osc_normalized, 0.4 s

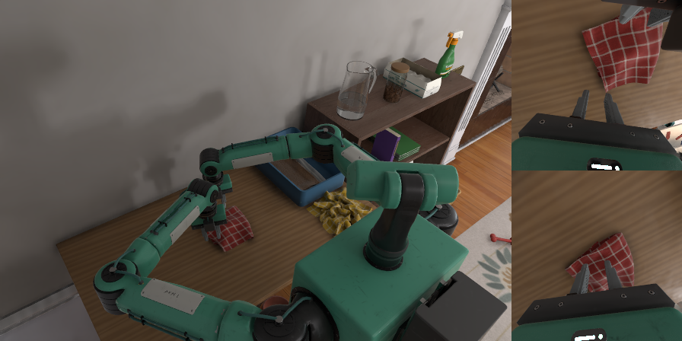R 684 -15 82, -3 -10 -99, -39 -92 10, 30. L 583 78 81, -3 -10 -99, -46 -88 11, 30. Base. Camera -177 554 1158, 57 -49 -66, -62 -78 4

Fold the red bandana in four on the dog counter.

[0.020, -0.298, 0.020, 0.057, 0.008, -0.427, 0.45, 0.131, 0.065, 0.024, 0.059, 0.004, -0.446, 0.46, 0.000, 0.000, 0.000]
